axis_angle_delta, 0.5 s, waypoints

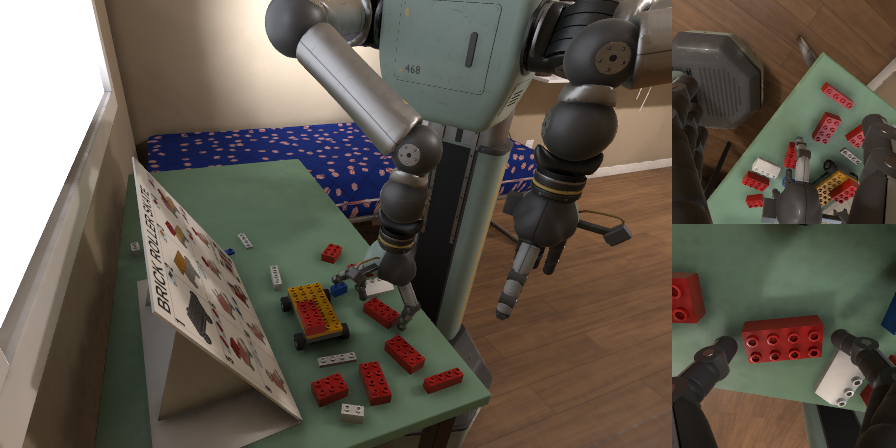R 415 95 24, -1 -6 -100, -14 -99 6, 77, tips 0 -49 144, 23 102 129, 0 47 146, -23 103 129. L 379 299 172, -1 0 -100, 100 -1 -1, 126, tips 0 76 145, 23 -74 147, 0 -74 147, -23 -74 147. Base. Camera 928 355 530, -70 -51 -50, -62 79 5

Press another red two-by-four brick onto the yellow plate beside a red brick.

right position: 0.0 -0.1 0.0; rotation: 0.66 -0.75 0.07 0.1; gripper: 5.9; thumb: 0.0 1.0 0.0; index: 0.0 0.0 0.0; middle: 0.0 -1.1 0.0; ring: 0.0 0.0 0.0
left position: 0.0 0.0 0.0
base: 0.0 0.0 0.0
